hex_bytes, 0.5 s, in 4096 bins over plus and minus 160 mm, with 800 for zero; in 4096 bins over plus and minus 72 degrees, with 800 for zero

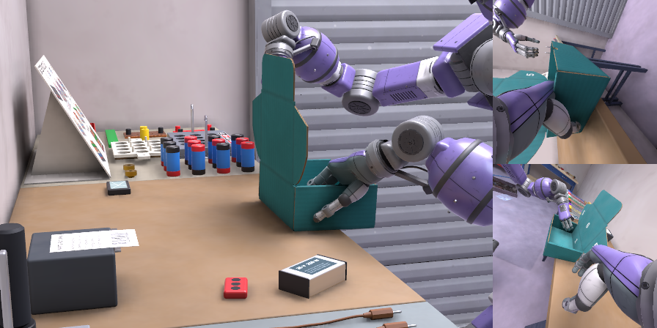R 78 234 1590, 1 100 -1, -17 -1 -99, 55, tips 15 12 124, 21 81 126, 4 82 125, -12 82 122. L 122 348 1205, -69 71 -17, 26 2 -97, 4, tips 12 -37 123, 21 -55 124, 4 -56 124, -12 -57 121. Base. Camera 1197, 0 21 98, 100 1 0

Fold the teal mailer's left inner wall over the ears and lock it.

7FD7F68008008008006D58008008008008008008008008008008008007968057F08138E880EFFF800800800800800800800800800800800800800800800
